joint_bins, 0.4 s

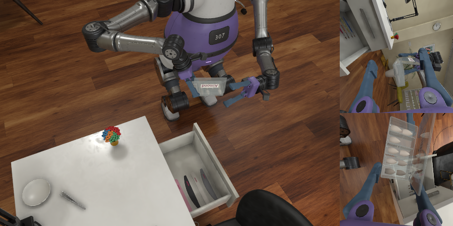R joints 76 77 -69 127 -87 71 -17, 425 -280 402, 30 35 -89, 89 -44 13, 69. L joints 37 -6 -32 75 92 -56 24, 519 -168 395, 1 -100 0, 0 0 100, 100. Torso joints 68. Camera 986 -669 1204, -50 25 -83, 42 91 2

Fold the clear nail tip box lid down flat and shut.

128 115 126 130 123 129 132 163 134 129 113 125 136 142 128 255 128
